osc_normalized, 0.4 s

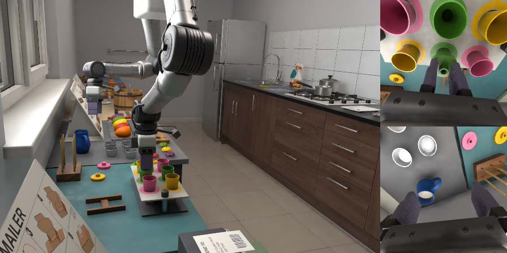R 244 -182 985, 1 15 -99, 18 97 15, 94. L 97 233 893, 0 0 -100, 10 100 0, 24. Base. Camera 265 1199 1262, -30 -92 -24, -95 30 4

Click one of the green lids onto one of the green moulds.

[0.000, 0.000, 0.000, 0.000, 0.000, 0.000, -1.00, -0.003, 0.001, -0.059, 0.000, 0.000, 0.000, 0.50, 0.000, 0.000, 0.000]
